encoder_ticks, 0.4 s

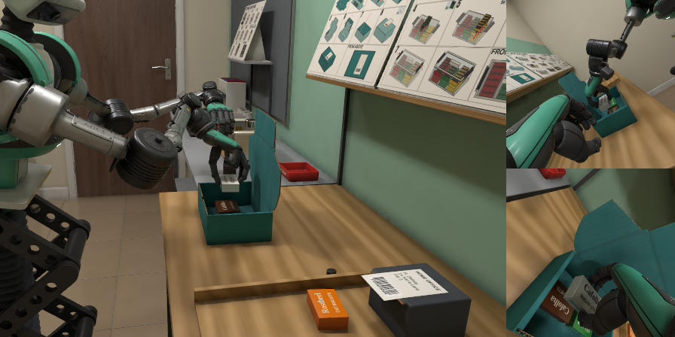R joints 69 1 -72 84 14 -109 58, 524 45 104, -1 -38 -93, 100 -5 1, 40, tips 15 20 124, 24 76 125, 6 74 126, -10 43 55, -22 42 51. L joints 48 39 -8 68 106 -102 -74, 526 277 171, -2 -50 -87, -7 87 -49, 21, tips 15 -29 124, 21 -65 125, 4 -65 125, -13 -66 122, -28 -67 109. Torso joints 217. Base. Camera 313 -1041 459, 24 93 -28, 97 -24 3
2833,2055,1233,3006,2202,812,2705,40,15,20,124,24,76,125,6,74,126,-10,43,55,-22,42,51,2597,2496,1953,2822,3258,883,1211,21,15,-29,124,21,-65,125,4,-65,125,-13,-66,122,-28,-67,109,217,0,0,2048

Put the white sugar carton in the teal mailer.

2812,2060,1217,2993,2190,841,2720,26,14,36,121,23,76,125,6,59,121,-11,43,55,-21,41,51,2597,2496,1953,2822,3257,884,1210,21,15,-29,124,21,-64,125,4,-65,125,-13,-66,122,-27,-67,109,217,0,0,2048
